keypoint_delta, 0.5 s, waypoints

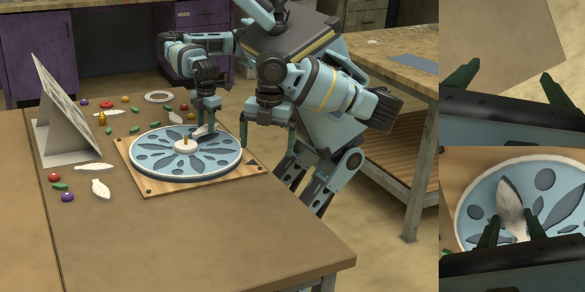R -39 758 1626, 0 100 1, 66 1 -75, 44. L 125 593 1152, 0 100 0, 92 0 -38, 110. Base. Camera 835, 1 46 89, 100 -1 0

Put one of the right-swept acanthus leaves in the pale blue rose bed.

R502516502504501497497500503 L500500500
